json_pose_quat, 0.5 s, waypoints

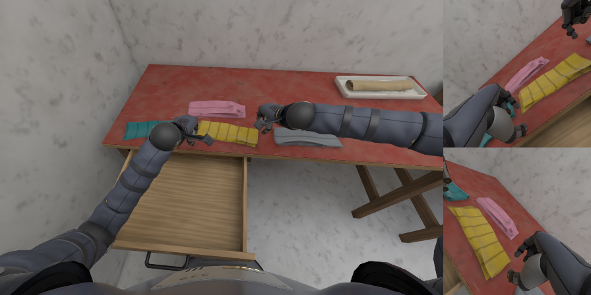R 575 -148 901, 15 5 -99, 95 28 16, 16, tips 15 25 124, 15 68 125, 6 43 74, -10 40 66, -21 39 60. L 537 101 886, 20 -3 -98, -97 15 -20, 19, tips 15 -23 124, 15 -71 125, 7 -43 74, -10 -40 66, -22 -39 60. Base. Head 0 54. Camera 123 0 1396, 58 0 -81, 0 -100 0
{"right": {"position": [0.575, -0.148, 0.901], "rotation": [0.047, 0.598, 0.797, 0.066], "gripper": 0.016, "thumb": [0.015, 0.025, 0.124], "index": [0.015, 0.068, 0.125], "middle": [0.006, 0.043, 0.074], "ring": [-0.010, 0.040, 0.066], "little": [-0.021, 0.039, 0.060]}, "left": {"position": [0.537, 0.101, 0.886], "rotation": [0.068, -0.647, 0.756, -0.075], "gripper": 0.019, "thumb": [0.015, -0.023, 0.124], "index": [0.015, -0.071, 0.125], "middle": [0.007, -0.043, 0.074], "ring": [-0.010, -0.040, 0.066], "little": [-0.022, -0.039, 0.060]}, "base": [0.000, 0.000, 0.000], "head": [0.001, 0.948]}

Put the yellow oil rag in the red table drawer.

{"right": {"position": [0.576, -0.136, 0.883], "rotation": [0.054, 0.705, 0.705, 0.054], "index": [0.015, 0.069, 0.125], "ring": [-0.010, 0.040, 0.067]}, "left": {"position": [0.583, 0.095, 0.876], "rotation": [0.056, -0.643, 0.761, -0.064], "gripper": 0.007, "thumb": [0.016, -0.034, 0.123], "index": [0.016, -0.059, 0.123], "middle": [0.007, -0.043, 0.072], "ring": [-0.010, -0.040, 0.065], "little": [-0.021, -0.039, 0.059]}, "head": [-0.001, 0.948]}
